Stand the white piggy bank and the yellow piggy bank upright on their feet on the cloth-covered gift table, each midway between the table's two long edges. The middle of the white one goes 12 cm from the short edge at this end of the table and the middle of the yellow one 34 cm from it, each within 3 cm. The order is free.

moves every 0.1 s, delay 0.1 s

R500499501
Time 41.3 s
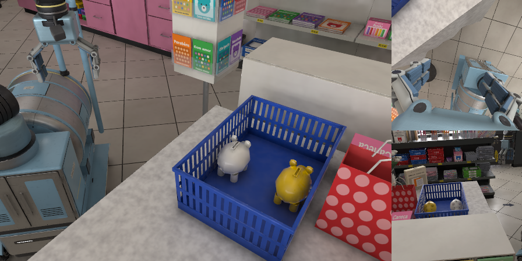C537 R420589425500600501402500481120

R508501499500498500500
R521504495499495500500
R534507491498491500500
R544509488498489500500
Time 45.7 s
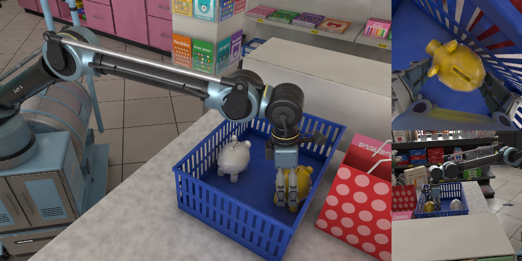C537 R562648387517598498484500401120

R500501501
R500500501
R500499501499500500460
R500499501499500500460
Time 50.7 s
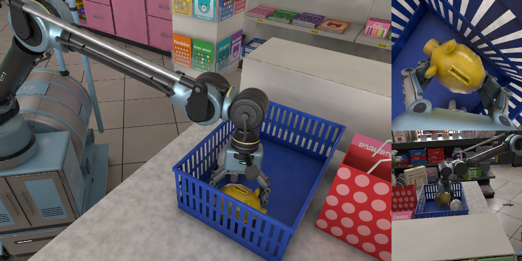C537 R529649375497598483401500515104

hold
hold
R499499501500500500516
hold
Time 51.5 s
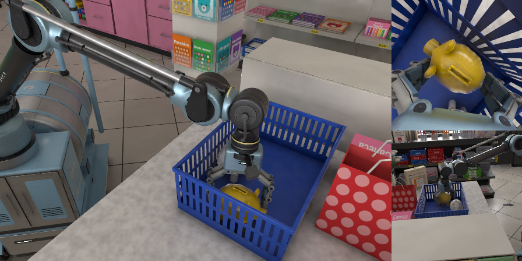C537 R529649375497599483401499515120

R501481513501498499500
R502473519502492499500
R502469522503486500500
R502469526505484500500
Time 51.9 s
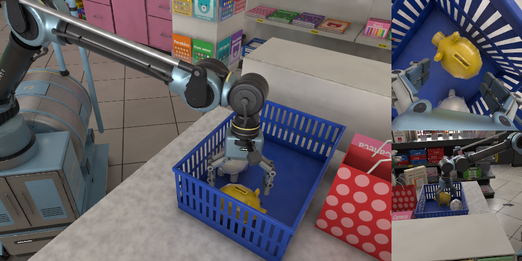C537 R530642380498599485400500510120

R502470528505483500500
R502472529505483500500
R502474531505483500500
R502477533505484501500
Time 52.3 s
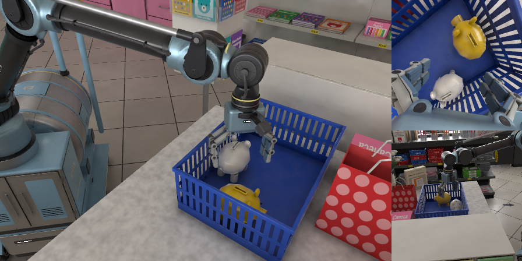C537 R531629392501600492401500484120

R501480533505484502500
R501485528504487501500
R501490522503491501500
R501494513502495501500
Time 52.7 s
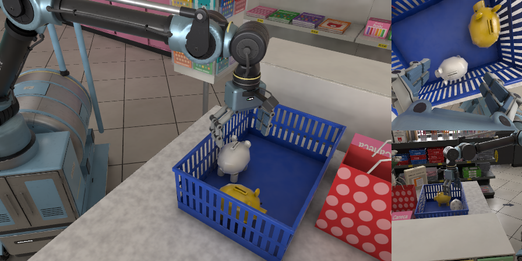C537 R531621405501600498408500462120

hold
hold
R500513501500500500500
R500527502500499500500
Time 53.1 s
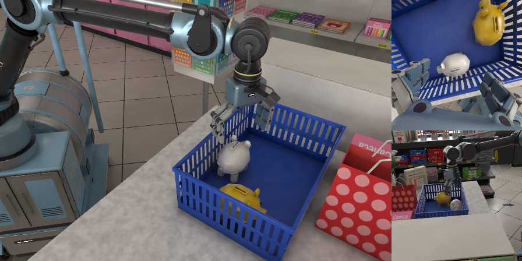C537 R531620408500600500409500458120

R500537502
R500540502500499500500
R500539501
R500534501
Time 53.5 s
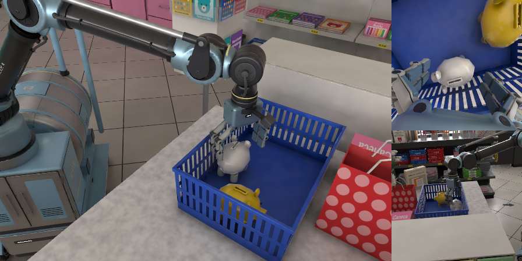C537 R532634408500600500410500456120

R500525501
R500516501
R499509501
R499505501
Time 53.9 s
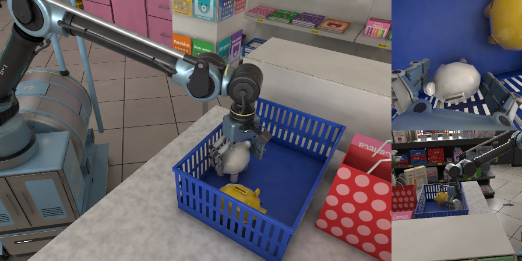C537 R532647408500600500410500456120

hold
hold
R500499501500500500460
R500499501500500500460
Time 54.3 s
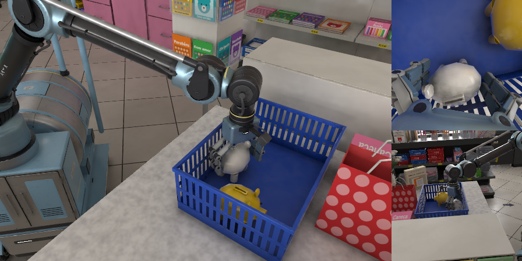C537 R531648408500600500410500456120

R500499501500500500460
R500500500499500500490
R500498500499500500490
R501491500500500500490
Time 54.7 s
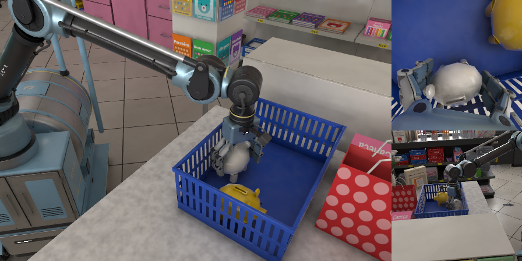C537 R532648408500600500410500456109

R503482499
R504472498
R505464497
R505464497
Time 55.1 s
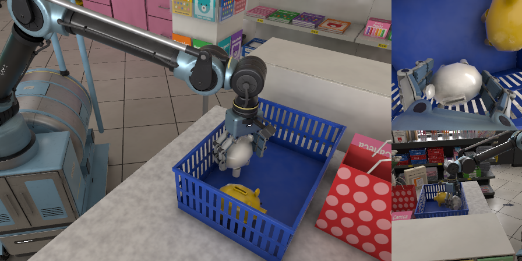C537 R533639407500600500410500456109

R505470498
R503483499
hold
hold
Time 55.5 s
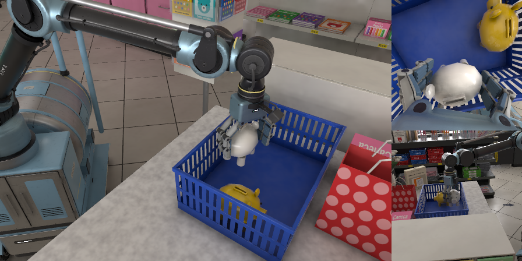C537 R535629406500600500410500456109

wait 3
R500498502
R499497502
hold
R500498501
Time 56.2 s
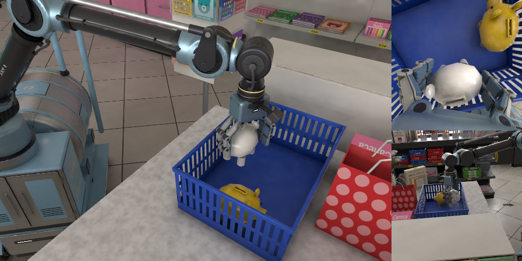C537 R535629406500600500410500456109

hold
hold
R499487501500498500500
R500476501500495500500
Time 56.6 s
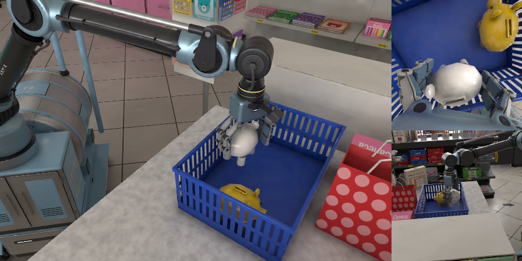C537 R535629406500600500410500456109

R500474501500489500500
R500479501500484500500
R499481501500482500500
R500481501500481500500
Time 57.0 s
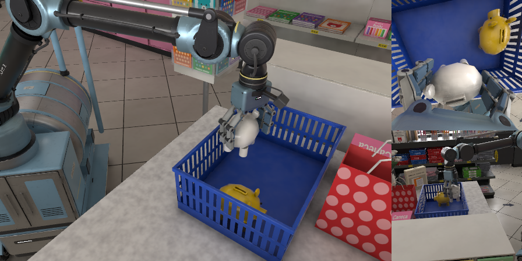C537 R535621406500600500416500445109

R499482501500481500500
R498482501499482500500
R495482501499482500500
R493482501500482500500
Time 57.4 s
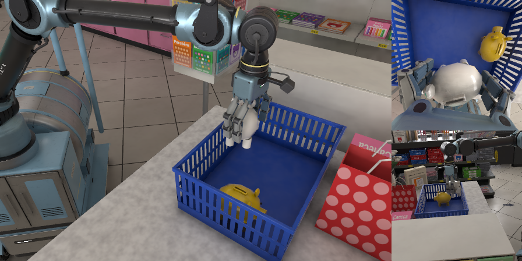C537 R534613406500600500435500424109

R491484501500482500500
R488486501500482500500
R486489501500482500500
R484492500500482500500
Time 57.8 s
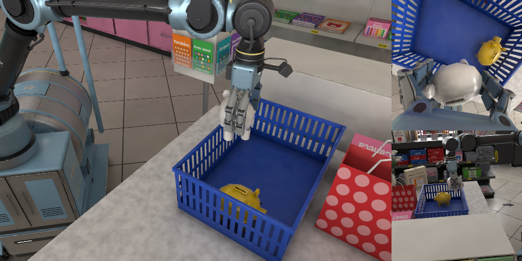C537 R530606406500600500462500407109

R483494500500482500500
R482495500500482501500
R483497501500482501500
R483498501499482500500
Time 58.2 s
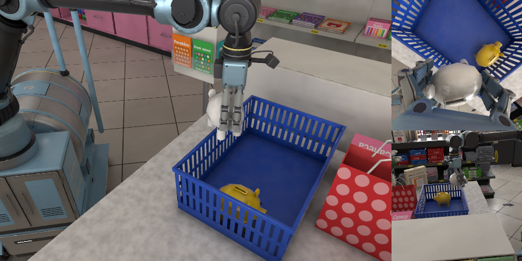C537 R524604406500600500486500401109

R482498501499481500500
R482498501500481501500
R482498500500482501500
R482498500500482500500
